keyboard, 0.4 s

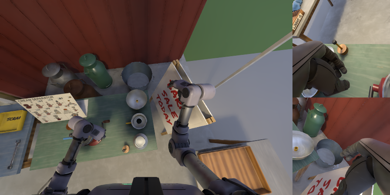R 188 592 264, 0 100 0, -50 0 87, 96, tips 15 -12 123, 26 105 124, 5 106 125, -16 106 122, -40 102 103. L -342 769 12, -17 98 13, -76 -21 61, 14, tips 15 -32 125, 22 -61 125, 5 -61 126, -11 -40 66, -27 -37 59. Base. Head 0 69. Camera 987, 0 93 36, 100 0 0

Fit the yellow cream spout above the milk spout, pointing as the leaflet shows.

B -25 -75 -11.6
